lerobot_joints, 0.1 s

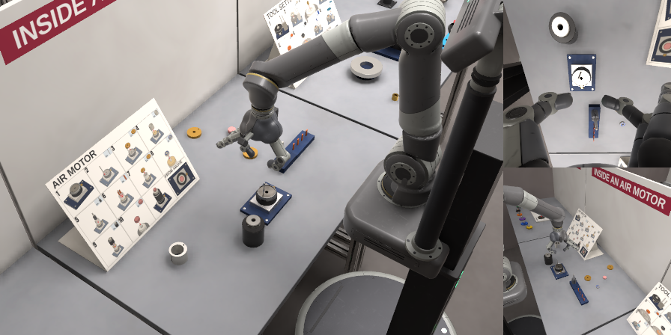R joints -1 4 20 124 -18 61 8, 435 141 185, 0 0 -100, 100 -4 0, 47, tips 0 -36 159, 30 124 157, 0 35 162, -30 123 158. Torso joints 750. Base. Camera -190 1100 1311, 40 -58 -71, -82 -57 1
{"j1.pos": -1.1, "j2.pos": 3.9, "j3.pos": 20.1, "j4.pos": 123.8, "j5.pos": -18.2, "j6.pos": 61.3, "j7.pos": 8.1, "grip.pos": 31, "thumb_x.pos": 0.0, "thumb_y.pos": -36.1, "thumb_z.pos": 159.3, "index_x.pos": 30.3, "index_y.pos": 124.4, "index_z.pos": 157.2, "middle_x.pos": 0.0, "middle_y.pos": 34.7, "middle_z.pos": 161.9, "ring_x.pos": -30.3, "ring_y.pos": 123.3, "ring_z.pos": 158.4, "t1.pos": 750.2, "forward.pos": 0.0, "left.pos": 0.0, "turn_left.pos": 0.0}

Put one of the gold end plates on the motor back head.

{"j1.pos": 1.7, "j2.pos": 6.0, "j3.pos": 18.4, "j4.pos": 121.2, "j5.pos": -19.1, "j6.pos": 62.2, "j7.pos": -4.5, "grip.pos": 32, "thumb_x.pos": 0.0, "thumb_y.pos": -37.4, "thumb_z.pos": 159.7, "index_x.pos": 30.3, "index_y.pos": 124.5, "index_z.pos": 157.1, "middle_x.pos": 0.0, "middle_y.pos": 35.4, "middle_z.pos": 162.2, "ring_x.pos": -30.3, "ring_y.pos": 124.8, "ring_z.pos": 156.9, "t1.pos": 750.1, "forward.pos": 0.0, "left.pos": 0.0, "turn_left.pos": 0.0}
